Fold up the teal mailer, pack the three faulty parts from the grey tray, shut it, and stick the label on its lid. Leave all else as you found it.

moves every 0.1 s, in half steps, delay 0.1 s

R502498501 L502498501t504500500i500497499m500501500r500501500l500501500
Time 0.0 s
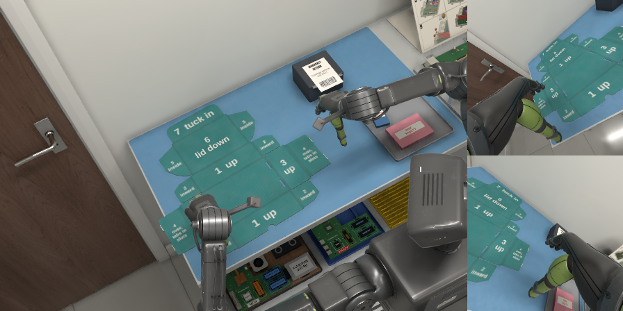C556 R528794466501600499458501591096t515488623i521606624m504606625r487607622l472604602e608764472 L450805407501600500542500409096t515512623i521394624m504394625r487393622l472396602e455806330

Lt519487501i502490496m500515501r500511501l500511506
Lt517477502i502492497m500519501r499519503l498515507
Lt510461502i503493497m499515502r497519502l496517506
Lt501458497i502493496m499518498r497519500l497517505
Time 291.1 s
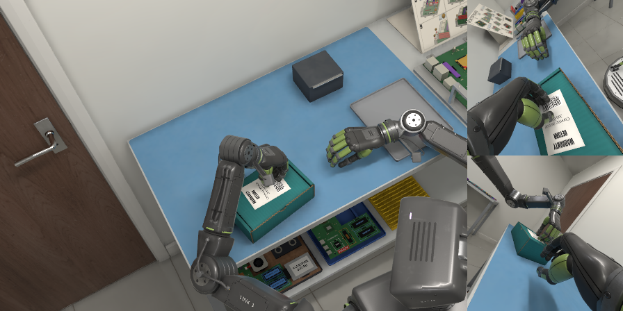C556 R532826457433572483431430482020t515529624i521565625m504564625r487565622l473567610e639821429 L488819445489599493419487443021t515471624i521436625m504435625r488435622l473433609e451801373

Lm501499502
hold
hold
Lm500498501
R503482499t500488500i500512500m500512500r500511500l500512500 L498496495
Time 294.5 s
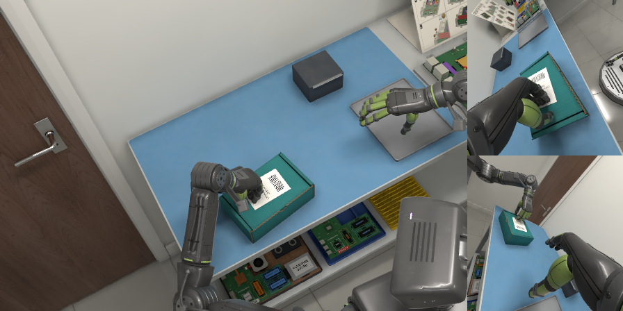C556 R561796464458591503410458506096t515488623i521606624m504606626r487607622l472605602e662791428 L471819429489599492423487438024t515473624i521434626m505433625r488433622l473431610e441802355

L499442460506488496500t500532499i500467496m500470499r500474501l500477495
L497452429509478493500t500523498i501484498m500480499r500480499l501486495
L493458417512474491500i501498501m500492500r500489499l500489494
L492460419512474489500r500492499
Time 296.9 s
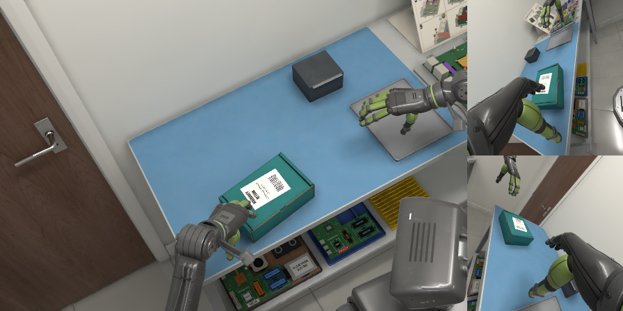C556 R561796464458591503409458506096t515488623i521606624m504606626r487607622l472605602e662791428 L468796395504600508452508412096t515512623i521396625m504393625r487393622l472399604e434785308

hold
hold
hold
hold
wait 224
done
